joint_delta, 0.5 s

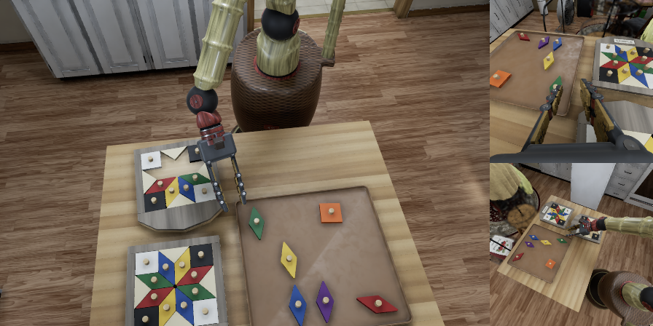R joints 21 6 31 101 86 35 59, 688 -81 94, 68 35 -64, 47 -88 1, 40. Torso joints 68. Base. Camera 1160 16 1025, -54 -7 -84, -11 99 -1

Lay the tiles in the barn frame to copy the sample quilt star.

R439559466469401503565500 B500500500
